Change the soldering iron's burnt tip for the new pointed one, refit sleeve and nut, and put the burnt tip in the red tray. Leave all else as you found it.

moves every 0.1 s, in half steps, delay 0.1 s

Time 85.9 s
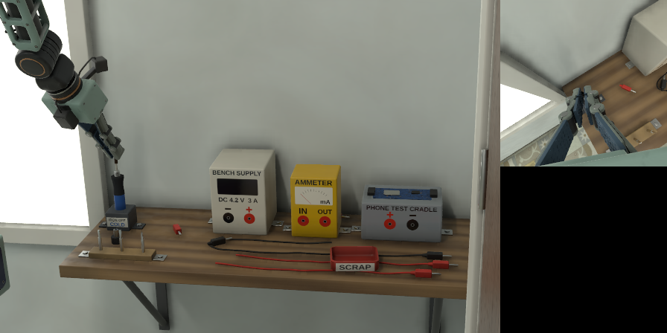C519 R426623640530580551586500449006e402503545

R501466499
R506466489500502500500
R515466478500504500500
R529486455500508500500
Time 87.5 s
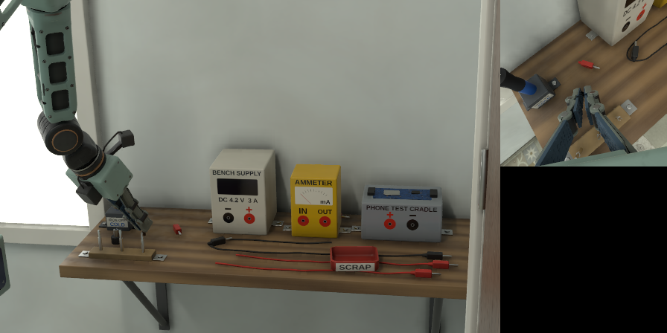C519 R440656620536581547579500439006e420518552

R501522499
R501512499
hold
hold
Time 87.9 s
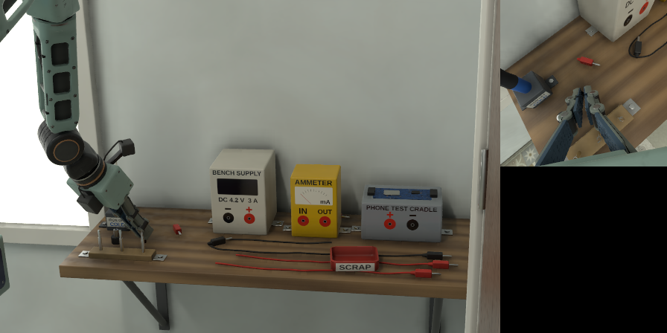C519 R440659620536580548579500439006e423522554

R500500500500500500500
hold
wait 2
R500500500500500500518
hold
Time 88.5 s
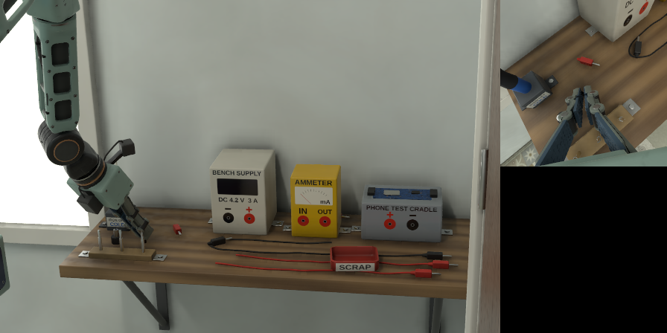C519 R440659620536580548579500439006e423522554

hold
hold
hold
hold
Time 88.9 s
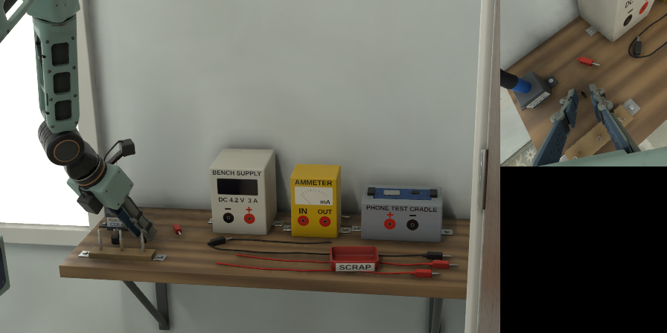C519 R440659620536580548579501439024e423522554

hold
hold
hold
hold
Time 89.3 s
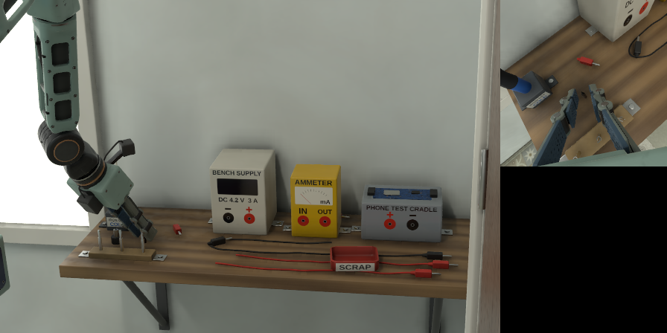C519 R440659620536580548579501439024e423522554

R500474500
R500448497499500501500
R500434492
R502436479500498500500
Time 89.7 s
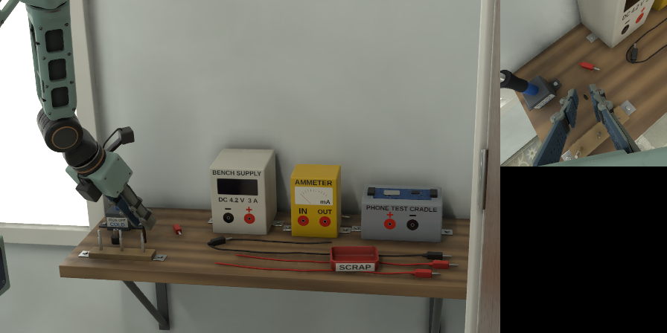C519 R440651619536581547579501439024e421517551

R505462453497492500500
R507492429497488500500
R509508428499490501500
R507510441499492501500
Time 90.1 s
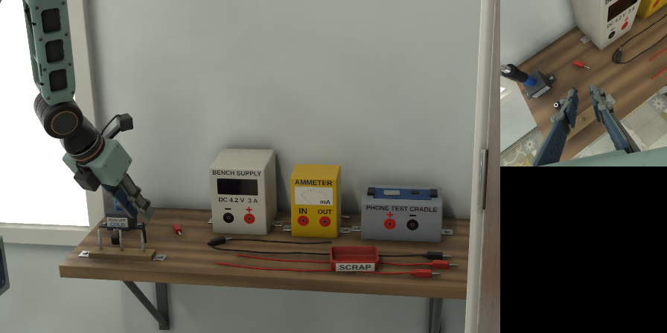C519 R441645608533581549583500444024e421508542

R502506468499494501500
hold
hold
hold
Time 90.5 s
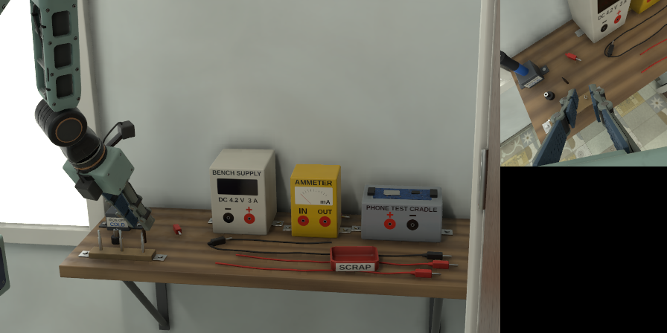C519 R441646602531581549585500447024e427507537

R501522501500500500495
R500542503
R500552503
R500544503
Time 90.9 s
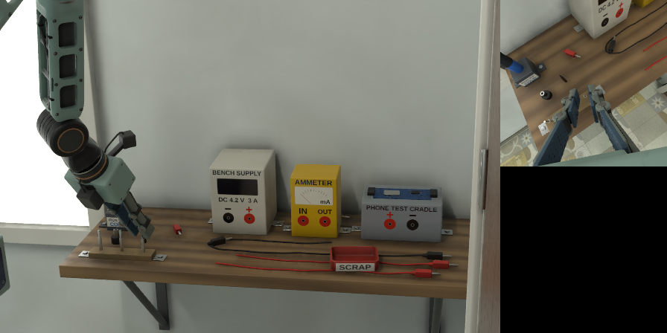C519 R442652603531581549585500447019e429511539

R500524500
hold
hold
R500500500499500499481
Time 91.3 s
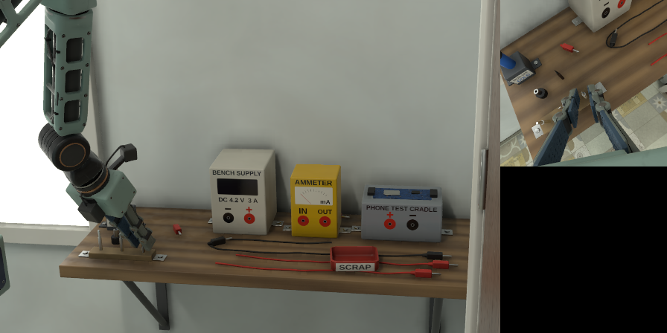C519 R441656603531581549585500447019e433517542

hold
hold
hold
hold
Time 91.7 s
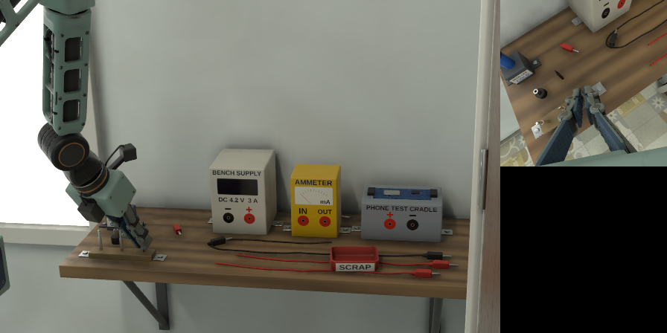C519 R442656603531581549585499447006e432516543

hold
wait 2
R500490500
R500480500
R500470500
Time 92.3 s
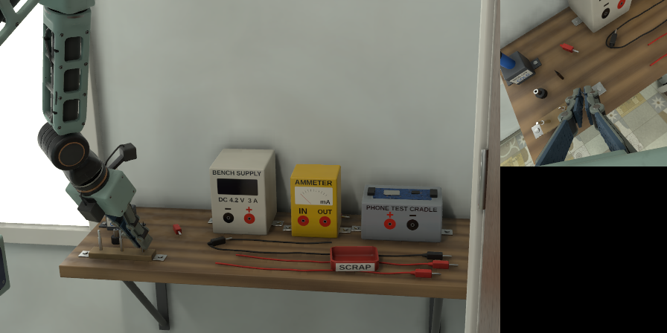C519 R442656603531581549585499447006e431516542

R499460501
R496448507
R490438515
R477430536
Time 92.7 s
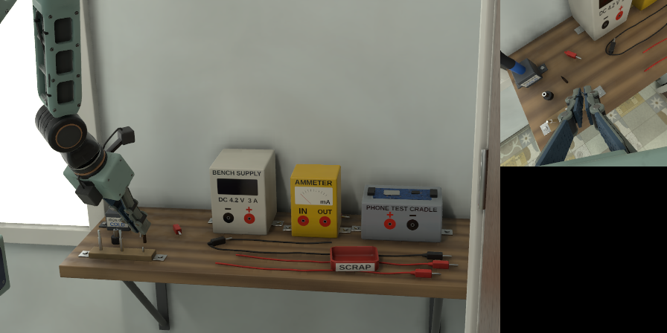C519 R441647603531581549585500447006e426508538

R463428557
R452432571
R449438574501500499500
R449444577501498499500
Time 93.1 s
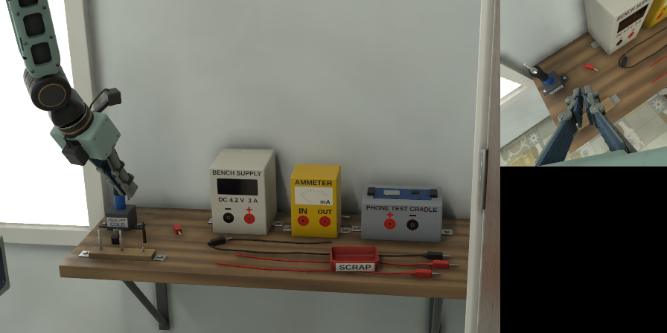C519 R434632614531582548585499447006e409499537

R452452574503496500500
R455462566503496500500e459500509
R468476547
R483488525
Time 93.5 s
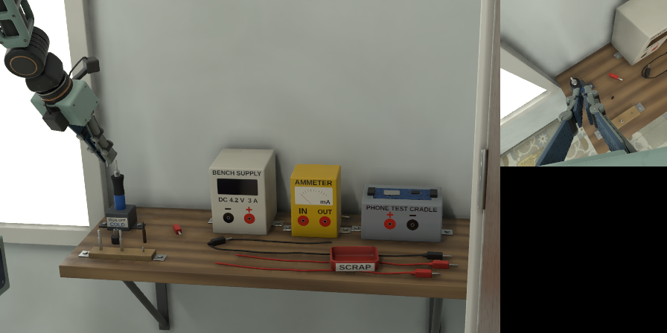C519 R423622629530581550586500449006e394497540

R494496508
hold
R501500499500498500500
hold
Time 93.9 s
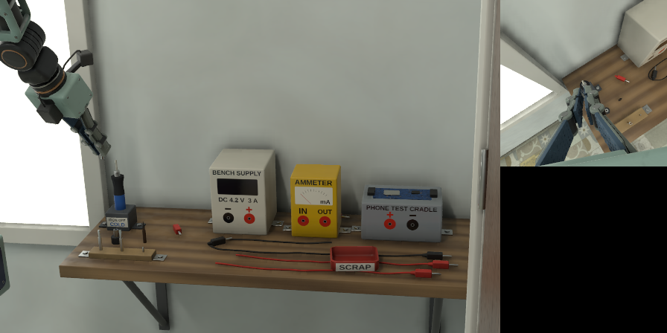C519 R421621632530581550586500449006e393498540

R503500503
R511502517
R519504532
R522504537
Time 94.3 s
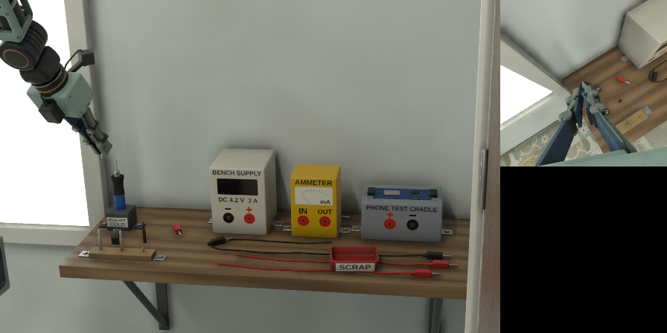C519 R422621634530581550586499449006e394498541

R521502533501500501500
R512502519
R504500507
hold
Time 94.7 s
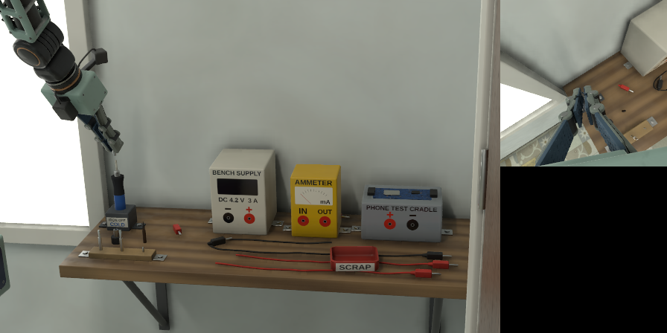C519 R426622640529581550586500449006e399502544

hold
hold
R501504499
R500508500
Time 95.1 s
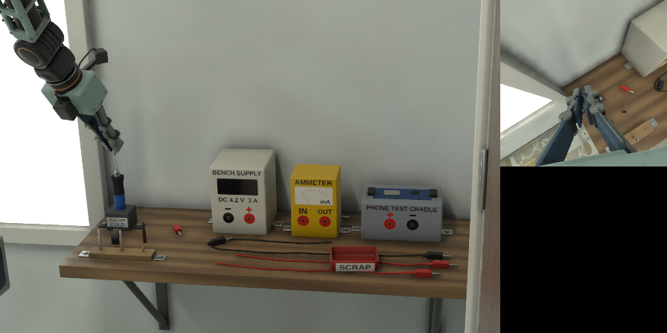C519 R426621640529581551586500449006e399502544

R500512500
R500512500
R499510499
R499510499
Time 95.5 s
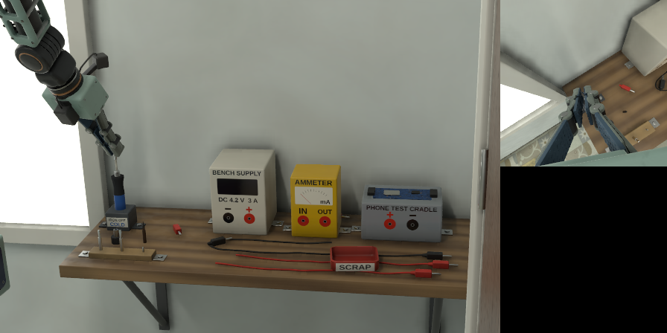C519 R426624640529581550586500449006e398503546

R500512500
R500516500499500499500
R500520500
R500502503499500501500
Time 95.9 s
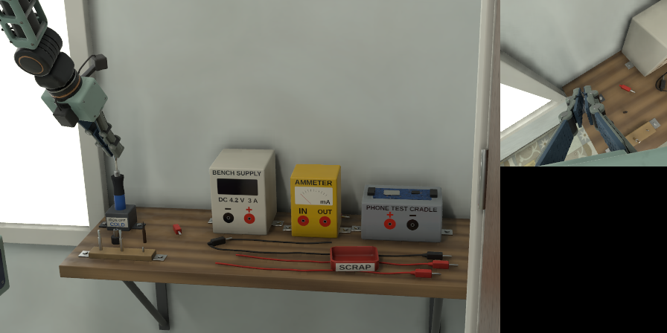C519 R426624640530580551586500449006e396503547

R501502501
hold
hold
hold
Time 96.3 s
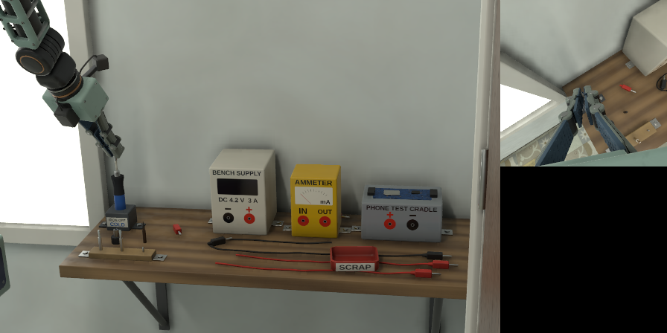C519 R426624640529581551586501449006e397503546

hold
R499500499
R499504499499500499500
R499508499
R500512497
R500512497
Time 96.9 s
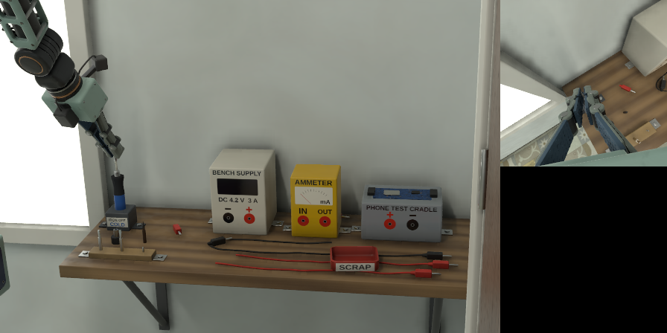C519 R426625640530581551586500449006e396503547

R500512497
R500512497
R500512497
R500510497
